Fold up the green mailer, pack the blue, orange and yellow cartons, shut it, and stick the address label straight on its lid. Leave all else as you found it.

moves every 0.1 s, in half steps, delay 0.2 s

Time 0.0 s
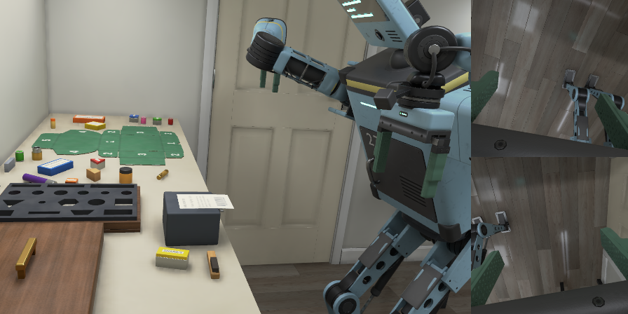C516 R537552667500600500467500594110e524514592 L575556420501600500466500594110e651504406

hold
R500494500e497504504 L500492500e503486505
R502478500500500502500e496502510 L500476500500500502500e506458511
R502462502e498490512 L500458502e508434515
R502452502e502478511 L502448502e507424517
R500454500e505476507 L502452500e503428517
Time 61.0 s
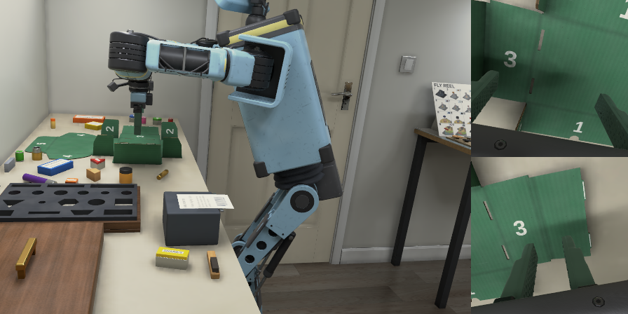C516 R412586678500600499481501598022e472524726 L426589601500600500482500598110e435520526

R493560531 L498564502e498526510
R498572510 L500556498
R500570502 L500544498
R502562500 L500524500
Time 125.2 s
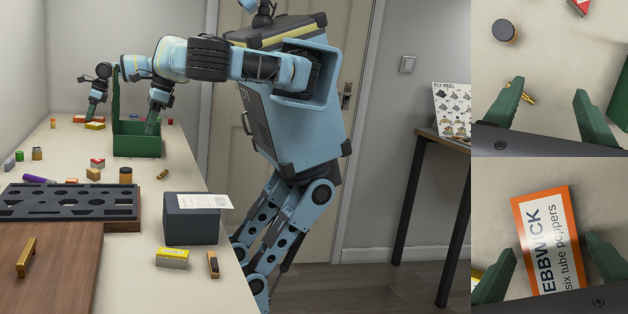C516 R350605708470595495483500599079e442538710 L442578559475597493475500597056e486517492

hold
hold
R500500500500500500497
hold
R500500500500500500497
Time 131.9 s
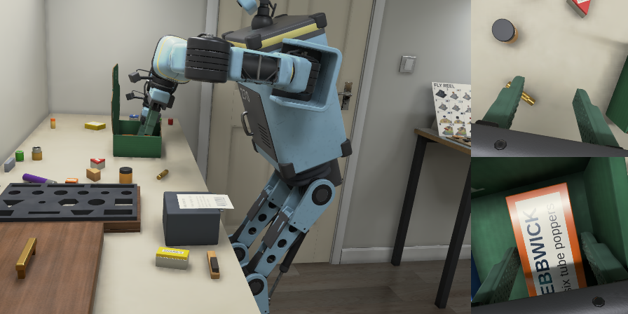C516 R419606638470595494482500598070e445538716 L442578559475597493475500597056e486517492

R500418502
R499412506500502500500e501454506
R498408514500508498505
R492406535497530495500
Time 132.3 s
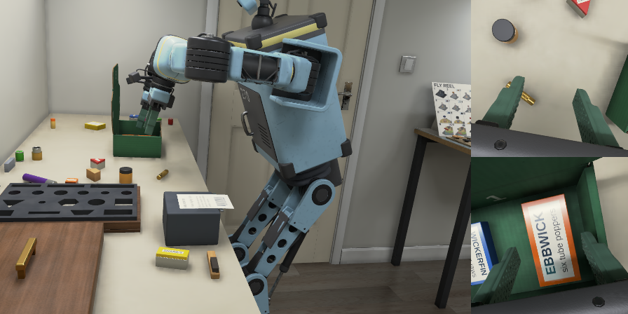C516 R418589638469595494482500598070e445532717 L442578559475597493475500597056e486517492

R489406555493552493509
R489408567491562492500
R488408571491564492504e529462531
R484410570491562492500
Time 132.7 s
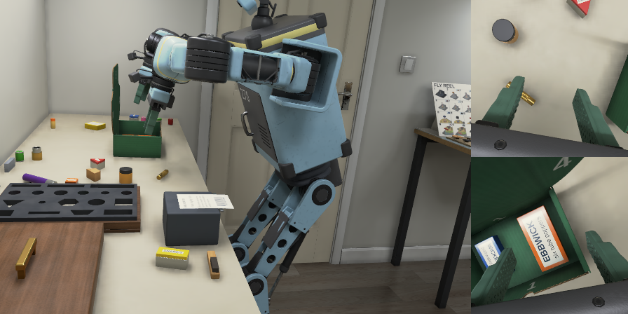C516 R417568647472596499510504599080e448523722 L442578559475597493475500597056e486517492

R479418565493562493505
R455450549493564491500
R428486532491564492505
R405514520491562492500
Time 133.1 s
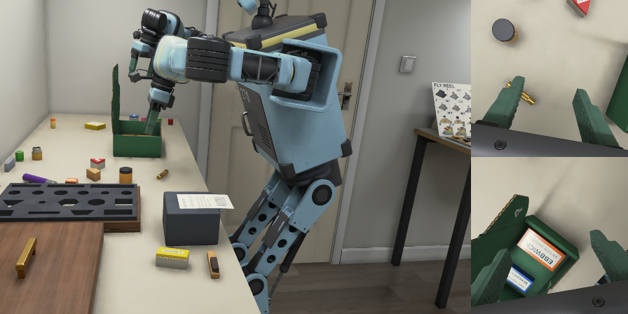C516 R412550662478597504555509583089e454516728 L442578559475597493475500597056e486517492

R394528513493562493504e463504455
R395540509493562493500e462502449
R399550509493562495505
R408568507493562495500
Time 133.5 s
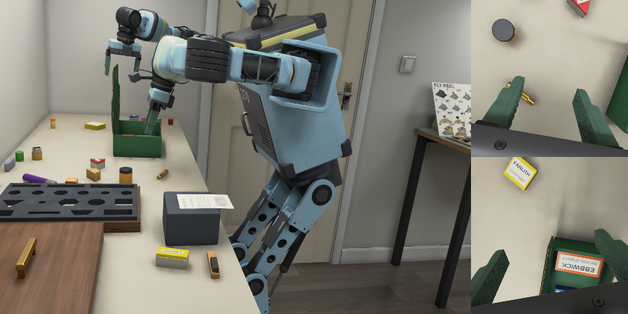C516 R392553666488599506588508546098e448516721 L442578559475597493475500597056e486517492

R420584505491562494507
R426588506493562495500
R430586506493558495500
R439574502494548497500
